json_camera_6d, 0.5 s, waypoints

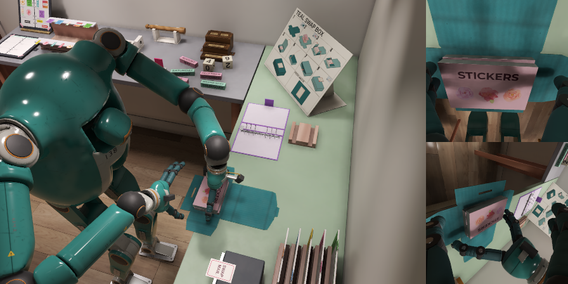R -103 150 1094, 44 -4 90, -4 -100 -3, 126, tips 0 -83 142, 12 81 143, -12 81 143. L 12 176 1154, 0 68 73, -30 70 -65, 126, tips 0 88 137, 12 -87 139, -12 -87 139. Base. Camera 989, -5 -68 -73
{"right": {"position": [-0.103, 0.150, 1.094], "rotation": [-0.898, 0.019, 0.440, -0.037, -0.999, -0.031], "gripper": 0.126, "thumb": [0.000, -0.083, 0.142], "index": [0.012, 0.081, 0.143], "middle": [-0.012, 0.081, 0.143]}, "left": {"position": [0.012, 0.176, 1.154], "rotation": [0.954, 0.219, -0.204, -0.300, 0.700, -0.648], "gripper": 0.126, "thumb": [0.000, 0.088, 0.137], "index": [0.012, -0.087, 0.139], "middle": [-0.012, -0.087, 0.139]}, "base": [0.000, 0.000, 0.000]}

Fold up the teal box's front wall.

{"right": {"position": [-0.102, 0.150, 1.094], "rotation": [-0.898, 0.019, 0.440, -0.037, -0.999, -0.031], "gripper": 0.126, "thumb": [0.000, -0.083, 0.141], "index": [0.012, 0.081, 0.143], "middle": [-0.012, 0.081, 0.143]}, "left": {"position": [0.012, 0.176, 1.154], "rotation": [0.954, 0.219, -0.204, -0.300, 0.701, -0.648], "gripper": 0.126, "thumb": [0.000, 0.087, 0.137], "index": [0.012, -0.086, 0.139], "middle": [-0.012, -0.087, 0.138]}, "base": [-0.009, -0.002, 0.000]}
